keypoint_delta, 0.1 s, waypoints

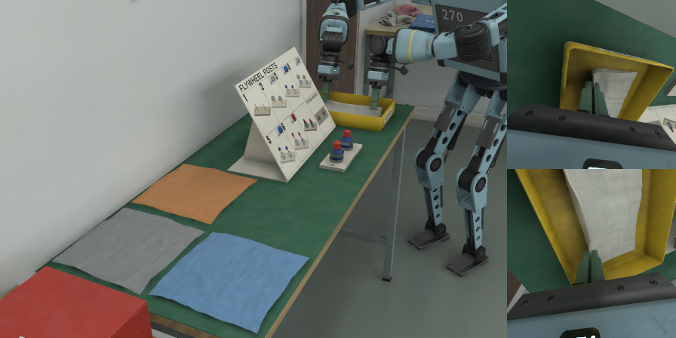R 236 687 1873, -14 95 -26, -43 -30 -85, 2. L 399 689 1788, -14 95 -28, -43 -31 -85, 2. Base. Camera 721, -2 46 89, 100 4 0

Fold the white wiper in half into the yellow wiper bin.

R501503501502501506498499498 L501503502499499497503502504 B500500500
